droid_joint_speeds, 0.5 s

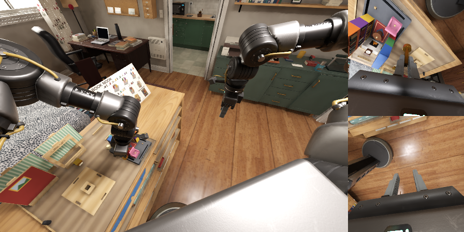R joints 131 51 -129 127 -72 17 -70, 420 -360 321, 0 0 -100, 76 -65 0, 37. L joints 106 -2 -125 112 -72 5 -85, 438 129 186, 8 33 -94, -97 24 0, 11. Torso joints 915. Base. Head -18 48. Camera 125 -25 719, 63 -21 -74, -31 -95 0

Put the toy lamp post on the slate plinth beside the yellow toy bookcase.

[0.01, 0.00, 0.00, 0.00, 0.00, 0.01, 0.00, 0.67, -0.16, -0.11, -0.08, -0.50, 0.25, -0.38, -1.67, 1.00, -0.003, 0.000, 0.000, 0.000, 0.00, 0.00]
